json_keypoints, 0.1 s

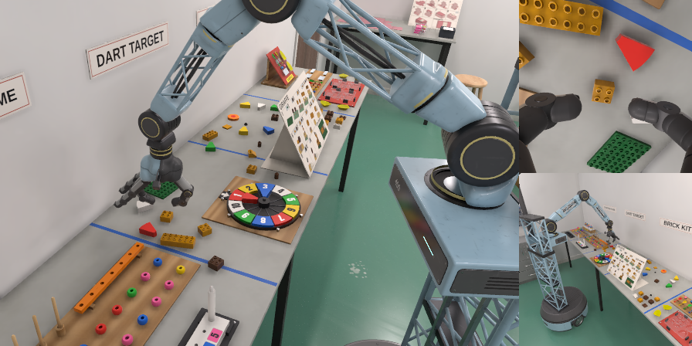R 759 -267 78, 4 -7 -100, 100 0 4, 47, tips 0 -36 158, 30 122 159, 0 34 160, -30 125 157. Base. Camera 521 734 826, -3 -85 -53, -100 0 6
{"arm": {"points": [753.8, -258.4, 197.8, 725.3, -266.4, 76.9, 791.8, -266.7, 79.5], "thumb": [0.0, -36.2, 157.6], "index": [30.3, 122.1, 159.3], "middle": [0.0, 33.6, 160.1], "ring": [-30.3, 124.7, 157.1]}, "base": [0.0, 0.0, 0.000]}

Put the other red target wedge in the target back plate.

{"arm": {"points": [777.1, -243.8, 195.6, 753.1, -260.6, 74.5, 816.9, -240.8, 77.6], "thumb": [0.0, -36.4, 157.6], "index": [30.3, 125.6, 155.9], "middle": [0.0, 33.6, 159.4], "ring": [-30.3, 124.7, 157.2]}, "base": [0.2, 0.0, 0.000]}
